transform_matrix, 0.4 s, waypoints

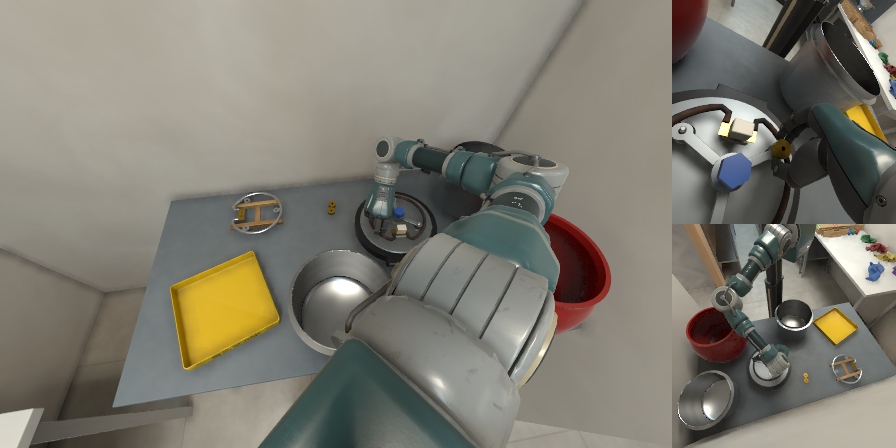R 284 -469 98, 0 -1 -100, -46 89 -1, 28, tips 14 27 123, 24 69 125, 7 71 126, -10 42 57, -22 41 51. Base. Head -48 56. Camera 100 -59 733, 37 -41 -83, -74 -67 0
matrix: -0.886 -0.465 -0.002 0.284 -0.465 0.885 -0.009 -0.469 0.006 -0.007 -1.000 0.098; gripper: 0.028; thumb: 0.014 0.027 0.123; index: 0.024 0.069 0.125; middle: 0.007 0.071 0.126; ring: -0.010 0.042 0.057; little: -0.022 0.041 0.051
base: 0.000 0.000 0.000
head: -0.838 0.976

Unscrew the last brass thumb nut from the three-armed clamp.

matrix: -0.910 0.414 -0.001 0.282 0.414 0.910 -0.004 -0.469 0.000 -0.004 -1.000 0.096; gripper: 0.034; thumb: 0.015 0.021 0.124; index: 0.023 0.072 0.125; middle: 0.007 0.072 0.125; ring: -0.010 0.040 0.062; little: -0.021 0.039 0.059
head: -0.837 0.976
